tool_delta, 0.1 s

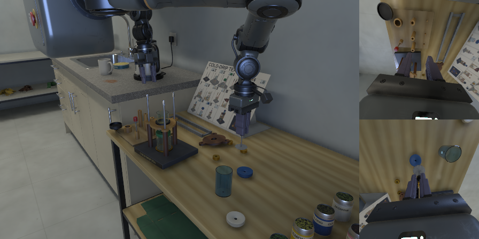R 194 380 824, 0 100 0, -74 0 -67, 10. L -144 306 1219, 8 99 -15, 88 0 47, 38. Base. Camera 1312, -1 38 93, 100 2 0

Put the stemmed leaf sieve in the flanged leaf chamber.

R449490485500500500497 L500499500 B500500500
